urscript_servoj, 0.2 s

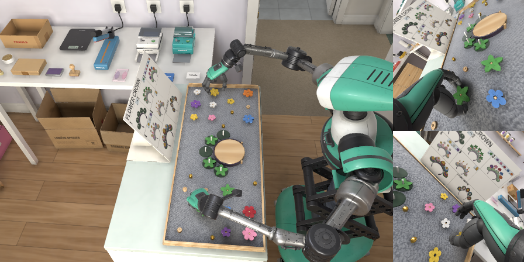R joints 76 60 -41 99 72 -82 17, 585 -288 102, -4 4 -100, 97 24 -3, 50, tips 15 14 124, 24 79 125, 6 79 125, -10 40 66, -22 39 59. L joints 102 60 -87 81 114 -64 -42, 598 274 28, -1 0 -100, -53 85 0, 49, tips 14 -14 124, 24 -78 125, 6 -79 125, -10 -40 66, -22 -39 60. Torso joints 177. Base. Camera 515 883 1190, 10 -64 -76, -99 -9 -5
servoj([1.3209, 1.0443, -0.7168, 1.7302, 1.2581, -1.4333, 0.2979]) # right
rq_move(123) # right
set_thumb([0.015, 0.014, 0.124]) # right
set_index([0.024, 0.079, 0.125]) # right
set_middle([0.006, 0.079, 0.125]) # right
set_ring([-0.010, 0.040, 0.066]) # right
set_little([-0.022, 0.039, 0.059]) # right
servoj([1.7785, 1.0555, -1.5226, 1.4223, 1.9810, -1.1159, -0.7383]) # left
rq_move(124) # left
set_thumb([0.014, -0.014, 0.124]) # left
set_index([0.024, -0.078, 0.125]) # left
set_middle([0.006, -0.079, 0.125]) # left
set_ring([-0.010, -0.040, 0.066]) # left
set_little([-0.022, -0.039, 0.060]) # left
set_torso([0.177])
set_base([0.000, 0.000, 0.0000])

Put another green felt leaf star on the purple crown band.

servoj([1.3729, 1.0205, -0.7673, 1.7343, 1.2240, -1.4250, 0.3088]) # right
rq_move(122) # right
servoj([1.7778, 1.0543, -1.5230, 1.4208, 1.9815, -1.1158, -0.7389]) # left
set_thumb([0.015, -0.014, 0.124]) # left
set_index([0.024, -0.079, 0.125]) # left
set_little([-0.021, -0.039, 0.060]) # left
set_base([0.000, 0.000, -0.0002])
